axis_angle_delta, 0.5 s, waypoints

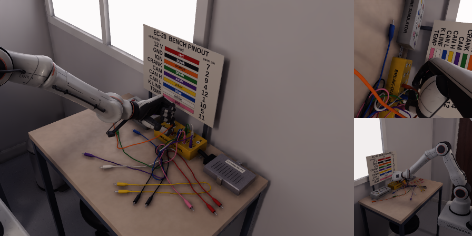R 783 -117 81, 48 -72 -50, 83 56 0, 5, tips 25 48 155, 25 87 157, 9 62 104, -14 58 90, -30 56 84. Base. Camera 54 -709 778, 64 52 -57, 66 -75 6

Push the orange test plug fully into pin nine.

position: 0.1 -0.1 -0.1; rotation: -0.45 -0.39 -0.80 0.6; gripper: 0.4; thumb: -0.1 0.1 0.0; index: 0.0 0.0 0.0; middle: -0.1 0.1 0.1; ring: 0.0 -0.1 0.4; little: 0.1 0.0 0.0
base: 0.0 0.0 0.0
